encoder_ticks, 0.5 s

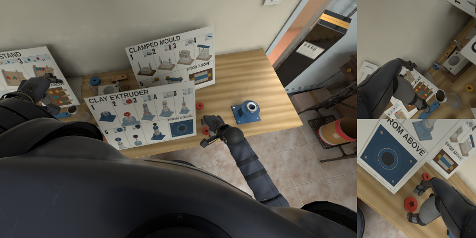R joints -4 19 -39 103 11 -51 3, 375 -46 29, -1 0 -100, 78 62 0, 54, tips 15 12 124, 23 81 125, 7 81 125, -10 40 66, -22 39 60. L joints -33 9 63 129 45 -63 -25, 248 561 248, 15 29 -95, -92 -30 -24, 96, tips 15 12 123, 24 -105 124, 6 -106 125, -10 -40 66, -21 -39 60. Torso joints 892. Base. Head 18 68. Camera 104 18 758, 36 12 -93, 31 -95 0
2008,2265,1607,3216,2177,1468,2076,54,15,12,124,23,81,125,7,81,125,-10,40,66,-22,39,60,1674,2149,2759,3515,2555,1333,1760,96,15,12,123,24,-105,124,6,-106,125,-10,-40,66,-21,-39,60,892,0,0,2048,2253,2822

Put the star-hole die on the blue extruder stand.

2005,2261,1605,3192,2171,1493,2074,54,15,12,124,23,81,125,7,81,125,-10,40,66,-21,39,60,1674,2149,2759,3515,2555,1333,1760,96,15,12,123,24,-106,124,6,-106,125,-10,-40,66,-21,-39,60,892,0,0,2048,2253,2822
